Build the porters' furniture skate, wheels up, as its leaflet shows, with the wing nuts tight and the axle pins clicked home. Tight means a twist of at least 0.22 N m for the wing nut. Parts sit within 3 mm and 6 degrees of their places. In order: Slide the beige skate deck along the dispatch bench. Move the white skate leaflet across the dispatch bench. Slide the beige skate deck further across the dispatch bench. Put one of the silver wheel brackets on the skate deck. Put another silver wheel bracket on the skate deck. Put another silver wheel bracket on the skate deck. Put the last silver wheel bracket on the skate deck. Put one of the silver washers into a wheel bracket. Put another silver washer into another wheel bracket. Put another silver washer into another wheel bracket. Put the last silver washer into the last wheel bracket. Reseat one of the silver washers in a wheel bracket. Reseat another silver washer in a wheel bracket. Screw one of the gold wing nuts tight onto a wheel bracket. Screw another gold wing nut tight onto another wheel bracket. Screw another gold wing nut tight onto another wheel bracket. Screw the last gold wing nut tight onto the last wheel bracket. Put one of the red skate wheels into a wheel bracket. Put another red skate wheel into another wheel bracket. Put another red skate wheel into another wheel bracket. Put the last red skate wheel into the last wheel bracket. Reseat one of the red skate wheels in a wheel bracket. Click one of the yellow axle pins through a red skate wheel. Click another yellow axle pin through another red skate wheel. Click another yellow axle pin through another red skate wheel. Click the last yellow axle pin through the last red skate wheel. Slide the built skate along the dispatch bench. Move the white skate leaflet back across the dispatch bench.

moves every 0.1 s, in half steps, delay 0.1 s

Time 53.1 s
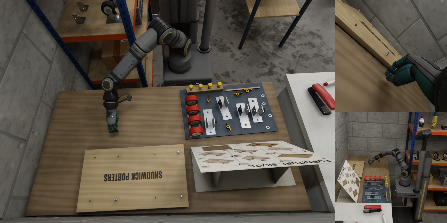C564 R426712330497596471492470405000t511538602i519544605m502544605e483642412

Rt500484502i501512501m500511501
Rt500483501i501513500m500514500
Ri499509500
R500496500t501495500m501505499
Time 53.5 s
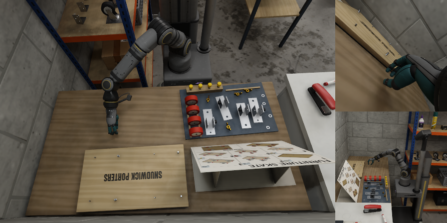C564 R426712330497596471492470405024t511521604i520558606m502558606e483642412

R500476500i498501500
R500452500
R500422500
R500406500t501500500e522482514
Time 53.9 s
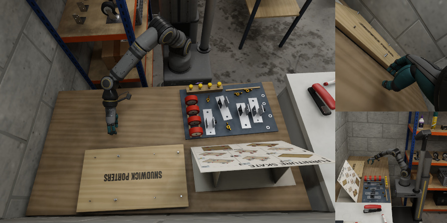C564 R426706330497596470492470405027t512520604i518559606m503559605e484641413

R500422500
hold
hold
hold
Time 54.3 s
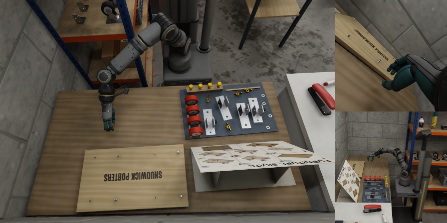C564 R426697330498596471492470405027t512520604i518559606m503559605e486639414

hold
hold
R507492470504504500500
R513484437512506499500
R521484396519510499500
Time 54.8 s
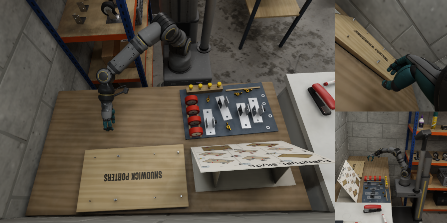C564 R426696330497596471492471405027t512520604i518559606m503559605e486639414

R525492371524514497500
R528512359524516497500
R530534365524514497500
R526558394519512499500
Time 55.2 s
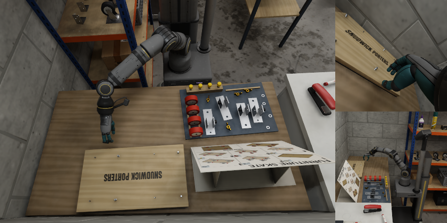C564 R429695313498598482486482403027t512520604i518559606m503559605e486648402

R518574431
R510562464
hold
hold
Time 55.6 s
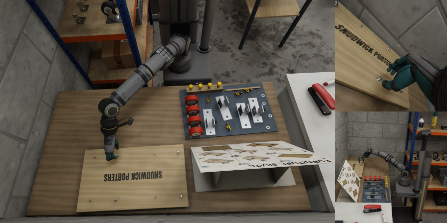C564 R432704300498600490481490402027t512520604i518559606m503559605e483661392

hold
hold
hold
hold
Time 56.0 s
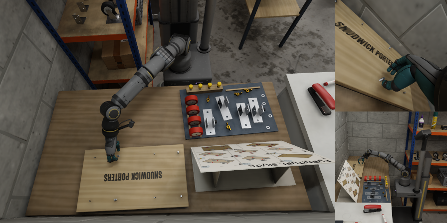C564 R432706299498599490481490402027t512520604i518559606m503559605e483662392

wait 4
R499512502t500503500i499493499m500495500
R499526502
R500538500t500503501i500494500m500495500
R500538500t500503501i500495500m500495500
R500528500t500503500i500495500m500495500
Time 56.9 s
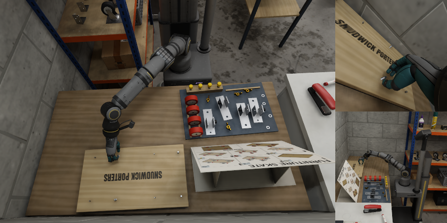C564 R432709300498599490481490402019t513522604i518552605m503554605e484662392

R500516500t500505500i500494500m500495500
Rt500505500i500495500m500495500
Rt500505500i500495500m500495500
Rt500505500i500500499m500495500
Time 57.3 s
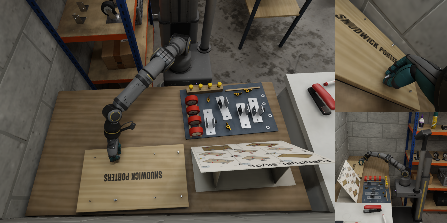C564 R432713299498599490481490402008t513527605i518547606m503548605e484663391

Rt500505500m500495500
Rt500505500i500501499
Rt500501500i500498500m500499500
Rt501513495i499489497m501496498
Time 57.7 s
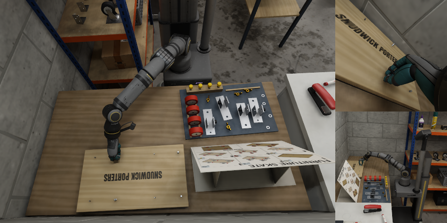C564 R432713299498599490481490402001t513532605i518548605m503543606e484663391

Rt503525487i498481491m501492495
Rt505533480i498476487m501489493
Rt505534477i497476485
R497496496500500500500i498483489
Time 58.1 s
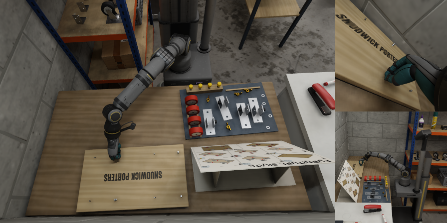C564 R432713300498600490481490402000t513536603i518538603m504538603e484662391

Rt506533478i498484490m501492495
hold
hold
R497472496t507532480
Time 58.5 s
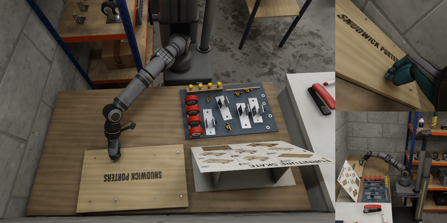C564 R432713300498600491481491402000t511537603i517536602m503538602e484663391

R497450496t505523487i499493495m501497498
R497446496t503502498i500508501m499509501
Rt502486502i501518503m499514502
Rt502482503i501518503m500511502
